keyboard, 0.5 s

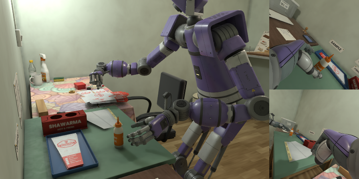R -222 348 1274, 10 75 -65, -30 -60 -74, 0, tips 21 44 80, 18 47 124, 6 43 74, -10 40 67. L -11 385 777, -93 34 11, 12 0 99, 80, tips 15 1 125, 21 -94 126, 4 -94 125, -12 -95 122. Base. Camera 458, 0 27 96, 100 1 0

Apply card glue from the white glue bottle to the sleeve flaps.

R> a3 r1 w5 k1 e1 L> a6 f7 w1
